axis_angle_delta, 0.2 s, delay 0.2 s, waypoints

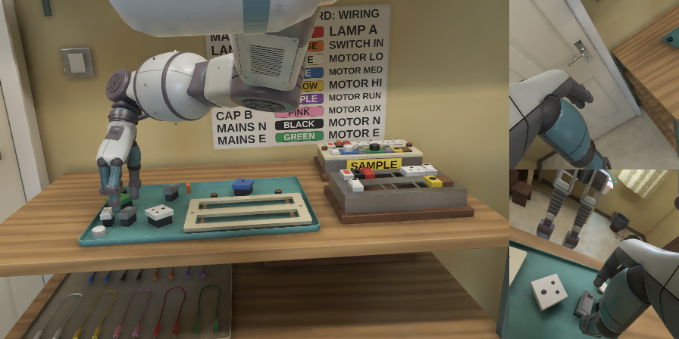R 661 79 65, 0 0 -100, -96 26 0, 36, tips 21 19 154, 21 96 155, 8 54 93. L 459 575 292, 0 0 -100, -100 0 0, 119, tips 21 14 152, 30 -130 154, 6 -130 154. Base. Camera -235 -196 396, 95 -2 -30, -3 -100 -4

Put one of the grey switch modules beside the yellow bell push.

right position: -0.1 0.0 -2.4; rotation: -0.02 0.97 -0.25 0.4; gripper: 3.6; thumb: 0.0 0.0 0.0; index: 0.0 0.0 0.0; middle: 0.0 0.0 0.0
left position: 0.0 0.0 0.1
